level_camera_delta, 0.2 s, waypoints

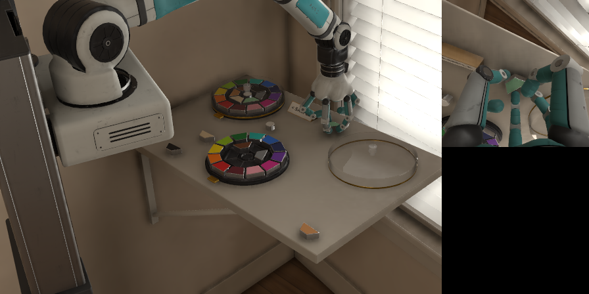R 214 938 1577, 0 100 0, 17 0 -98, 33, tips 0 -29 147, 26 -9 108, 13 18 146, -13 18 147, -25 -9 108. Base. Camera 956, -4 53 85, 100 8 0

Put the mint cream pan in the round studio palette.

R500500500500500500487t500511500i500500501m497496500r502497500l500500501 B500500500
